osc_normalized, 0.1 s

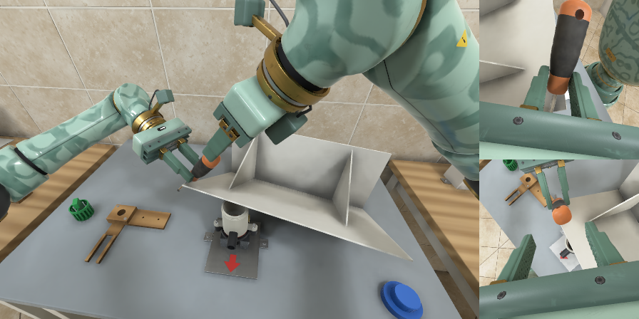R 442 61 321, 31 53 -79, 86 -50 0, 65. L 491 146 207, -43 -78 -46, -89 45 7, 27. Base. Head 8 39. Camera 193 12 488, 77 10 -63, 13 -99 0

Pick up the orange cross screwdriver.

[0.000, 0.000, 0.000, 0.000, 0.000, 0.000, -0.18, -0.001, 0.000, 0.002, -0.012, -0.014, -0.011, 1.00, 0.000, 0.000, 0.000, 0.000, 0.000]
